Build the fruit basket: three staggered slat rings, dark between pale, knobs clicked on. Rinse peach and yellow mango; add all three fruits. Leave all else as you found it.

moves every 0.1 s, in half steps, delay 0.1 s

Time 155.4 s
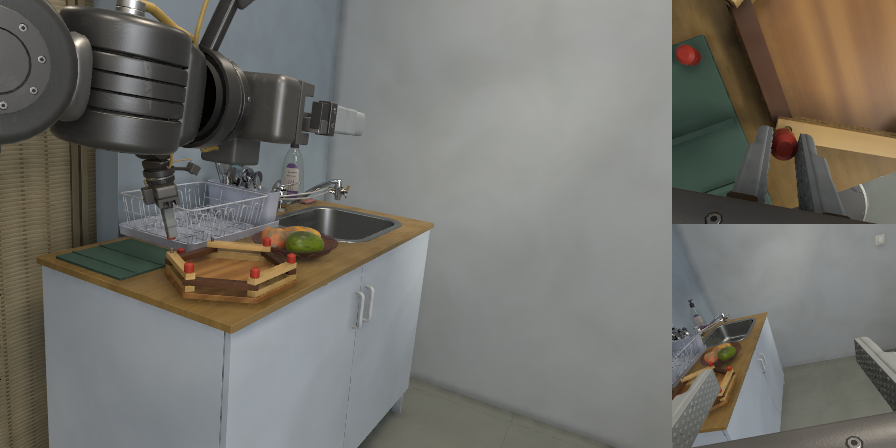C514 R495504378542509590591500458110e414487278 L412590554518598510549500413020e356497582

L500514500
hold
L500502500
hold
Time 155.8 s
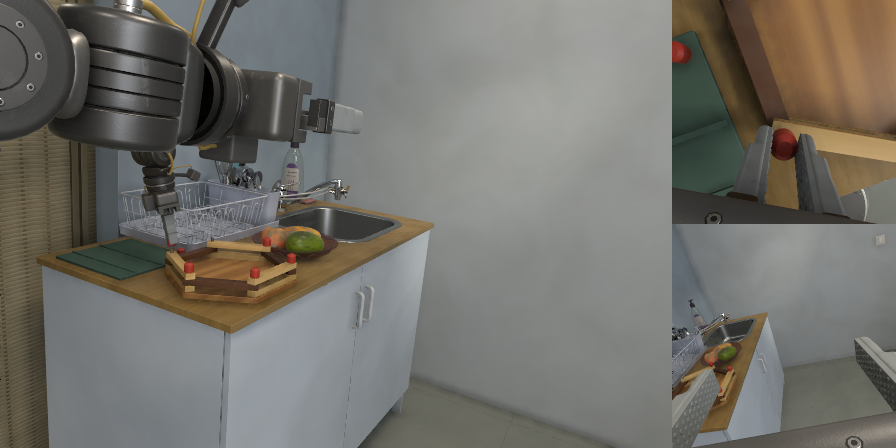C514 R494504379542509590591500458110e414487278 L412592554518598510549500413020e357498582

hold
L500504500
L500510500
L500516500
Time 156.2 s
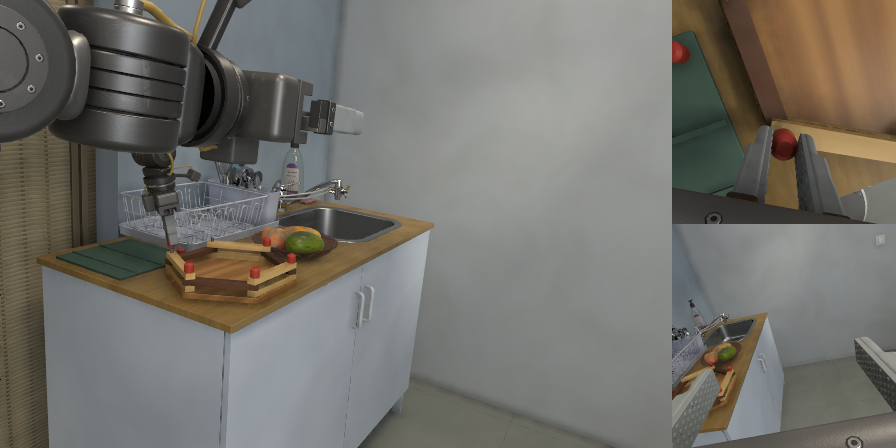C514 R494504379542509590591500458110e414487278 L412593553518598510549500413020e357498582

L500516500
L500514500
L500512500
hold
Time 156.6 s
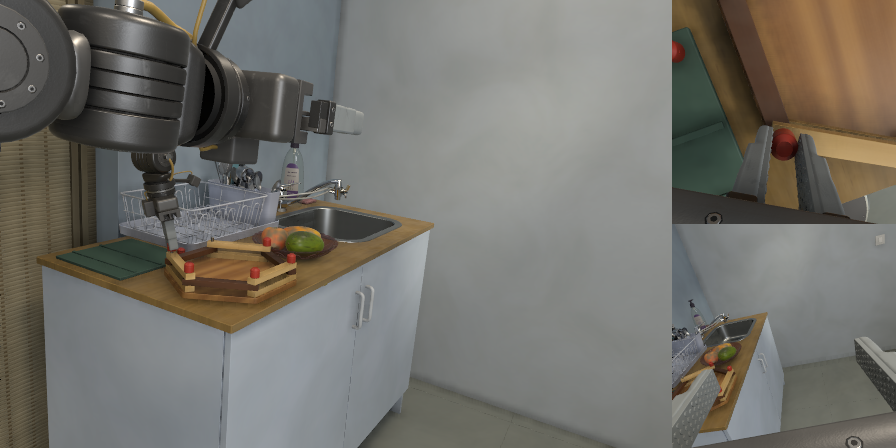C514 R494504379542509590591500458110e414487278 L412596554518598510549500413020e358499582

L500502500
hold
hold
L500500500500500500510
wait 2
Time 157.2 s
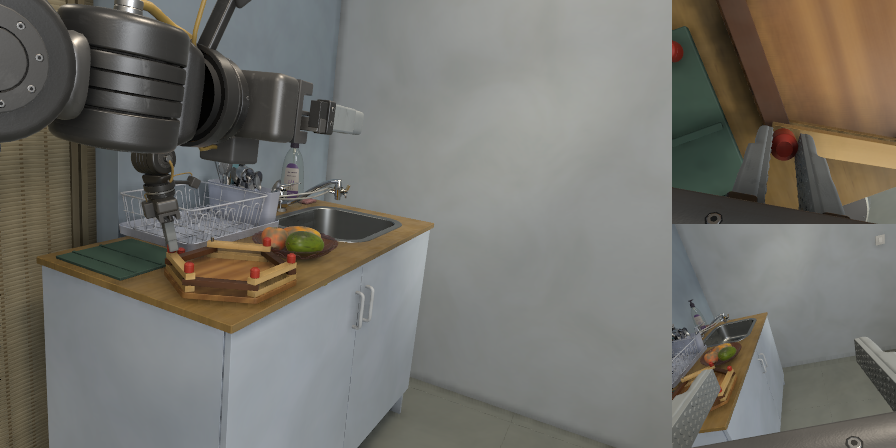C514 R494504379542509590591500458110e414487278 L412596554518598510549500413020e358499582

hold
L500492500
L500480500
L502474494498500506500
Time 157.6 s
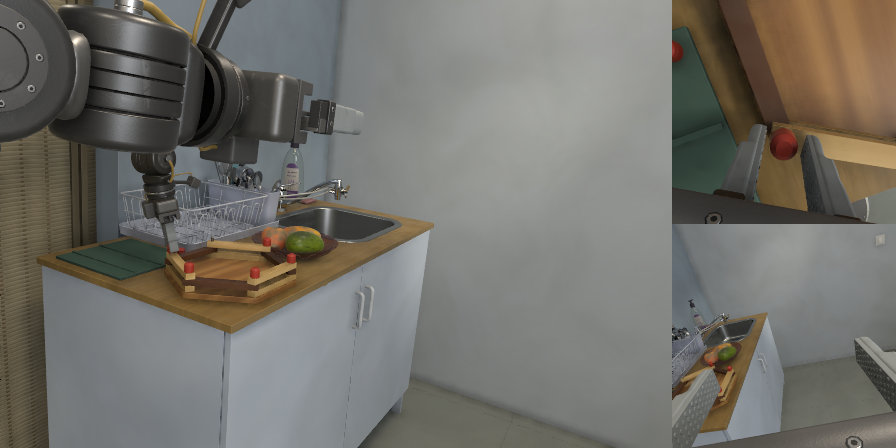C514 R494504379542509590591500458110e414487278 L412596554518598510549500413030e358499582

L507478484491500518500
L511490477487500525500e556498493
L511502477487500525500
L509514484489500519500
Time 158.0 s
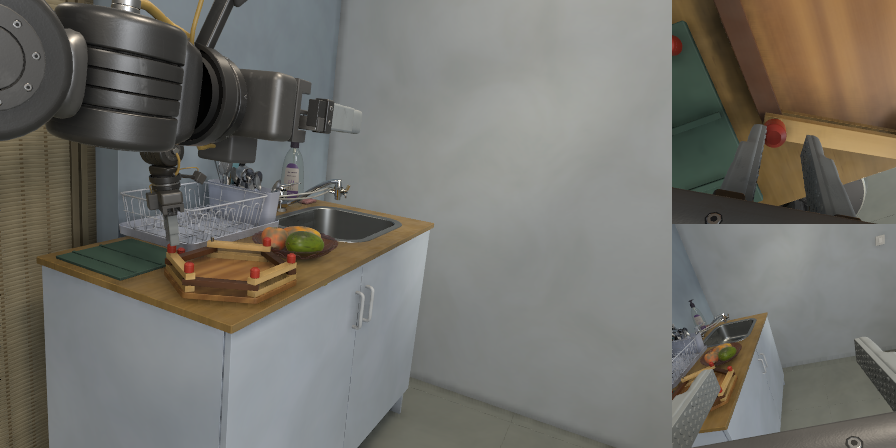C514 R494504379542509590591500458110e414487278 L413592551509599505549500413030e363498581

L502522492
L498520498498500504500
L498522500
L498516500
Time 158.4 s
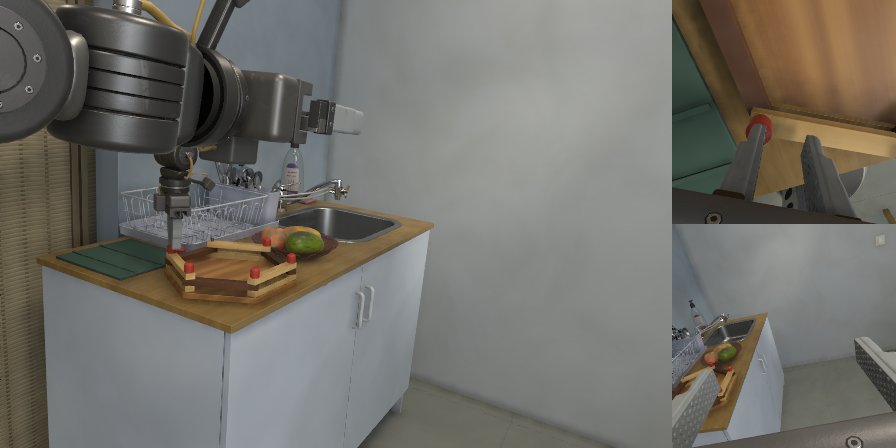C514 R494504378542508590591500458110e414487278 L414593549500600501549501413030e370499580

L498504500
L496496506500500492500
L491488518509500478500
L487490523514500471500
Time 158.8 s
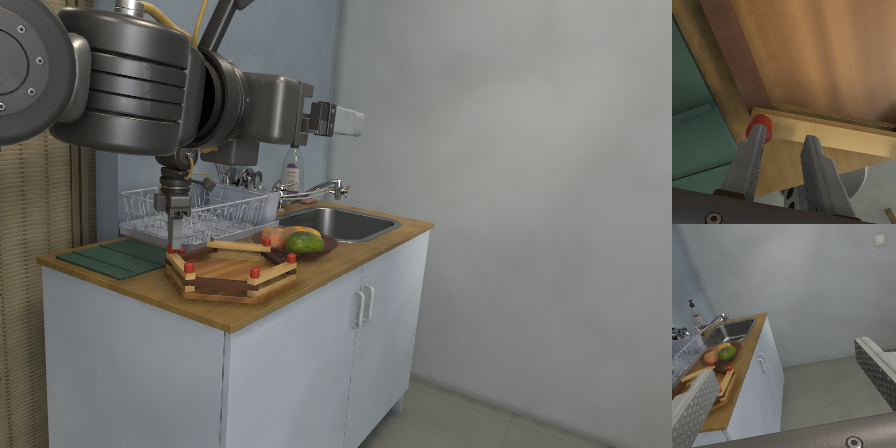C514 R495505379542509590591500458110e414488278 L414593549501600501549501413030e369499580

L487504519513500475500
L491520514509500482500
L498528508
L500522504
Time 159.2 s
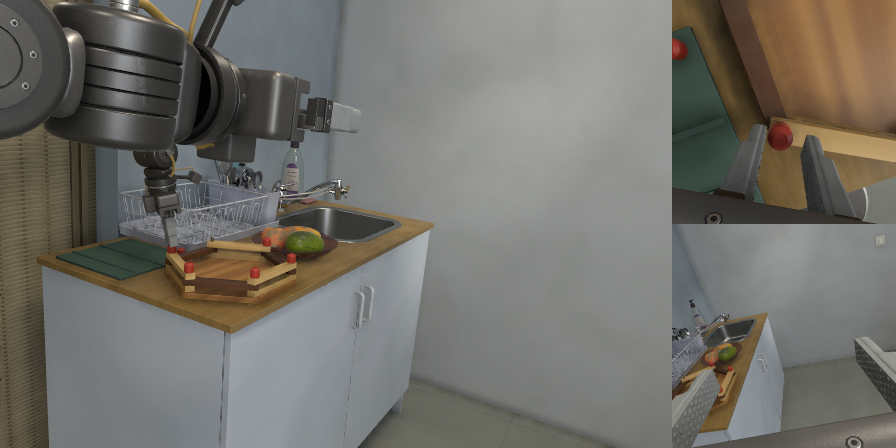C514 R494504378542508590591500458110e414487278 L412595553518598510549501413030e358498582

hold
L500502498
hold
hold
